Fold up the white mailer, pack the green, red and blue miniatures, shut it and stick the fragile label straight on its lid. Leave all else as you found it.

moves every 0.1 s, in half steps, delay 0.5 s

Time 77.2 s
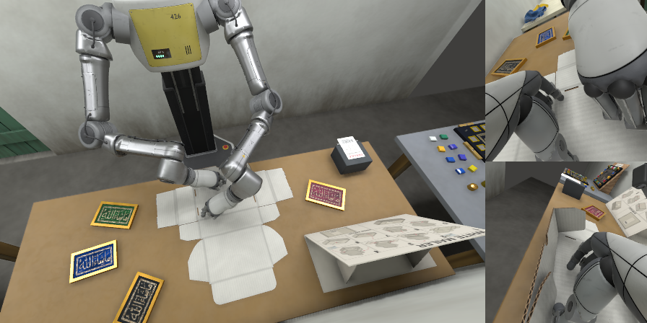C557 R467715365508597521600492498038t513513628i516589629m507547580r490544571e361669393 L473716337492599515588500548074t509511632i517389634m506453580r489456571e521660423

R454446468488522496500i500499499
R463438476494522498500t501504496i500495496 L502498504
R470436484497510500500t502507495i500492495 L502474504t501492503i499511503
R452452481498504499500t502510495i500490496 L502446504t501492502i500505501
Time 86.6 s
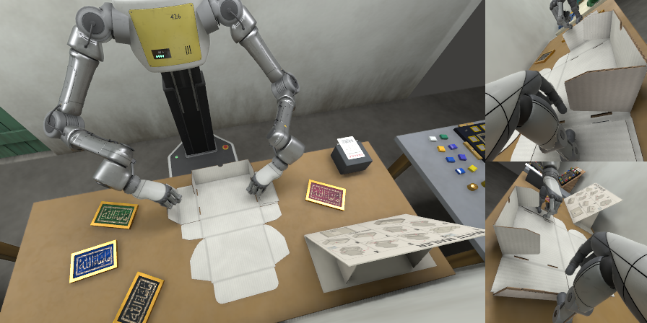C557 R433701338521598496596478481018t516526621i518574623m507547580r489544572e331663399 L512716357484598486576521561016t516472622i518426624m507453580r489456572e546671464

R514524505
R505508503
hold
R499500502t500499500
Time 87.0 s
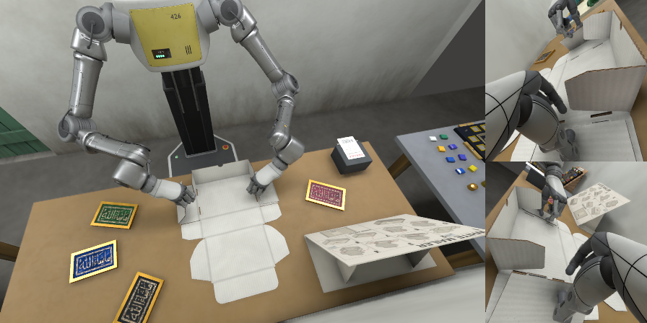C557 R444706341521598496596478481015t516529622i518574623m507547580r489544572e340668399 L513716357484598486576521561016t516472622i518426624m507453580r489456572e546671464

R496496499 L500502503
R475480494 L508480506
R454464489 L517456507
R442460488t500499500 L527444510t500502501
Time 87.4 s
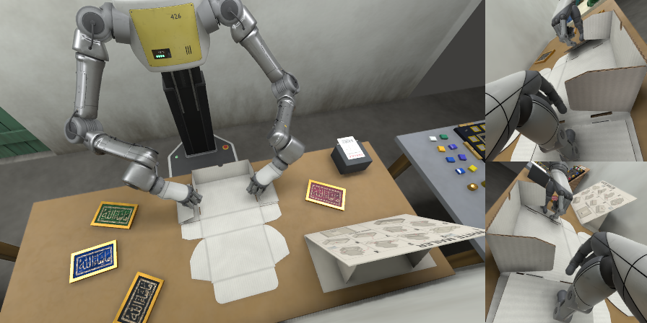C557 R448711342521598496596478481015t516529622i518574623m507547580r489544572e343671400 L513716357484598486576521561016t516472622i518426624m507453580r489456572e546671464

R440460487t500499500 L538448512
R447456482 L547458514t500501500
R459458471502498501500 L552464513t500500499
R489472446502492501500 L553462505t500499499
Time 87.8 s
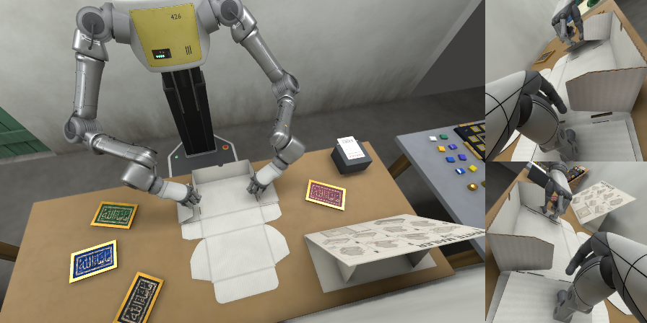C557 R446709341521598496596478481015t516529622i518574623m507547580r489544572e341670400 L513715358484598486576521561016t516472623i518426624m507453580r489456572e547670465

R520488421500484500500 L543460491500502500500t500499499
R536496408500480500500 L530472455500508500500t500499499
R538504409500480500500 L518490420502516501500
R527532434499480502500 L511498402501520498500
